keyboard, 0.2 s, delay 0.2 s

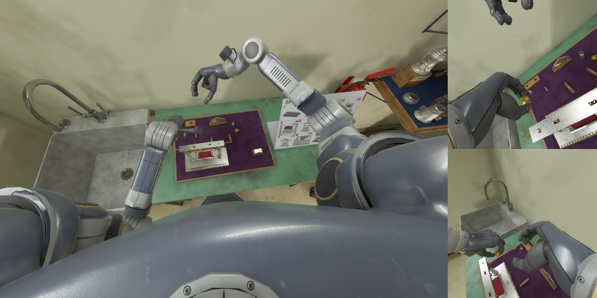R -87 446 402, -42 77 -49, -75 0 66, 40, tips 15 19 124, 24 74 125, 6 75 125, -10 40 66, -21 39 60. L -181 575 315, -4 100 3, 12 4 -99, 16, tips 15 -31 124, 24 -62 125, 7 -61 125, -10 -43 56, -22 -42 51. Base. Head -9 67. Camera 824, 0 92 38, 100 0 0

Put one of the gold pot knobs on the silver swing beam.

R> a1 x1 L> d3 r6 s23 q1 l1 x15
